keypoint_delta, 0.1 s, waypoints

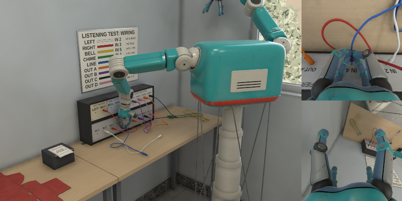R 403 -3 1953, -13 98 12, -91 -7 -40, 126, tips 0 -73 123, 72 0 123, 0 72 123, -72 0 123. L -168 657 1645, -11 99 11, 7 12 -99, 5, tips 0 7 121, 8 0 122, 0 -12 124, -12 0 124. Base. Camera 1485, 0 29 96, 100 1 0

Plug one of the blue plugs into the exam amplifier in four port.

R499500501503500497501501500m500500500 L495499506499500505500501495t500483488i475500480m500531477r531500477 B499500501
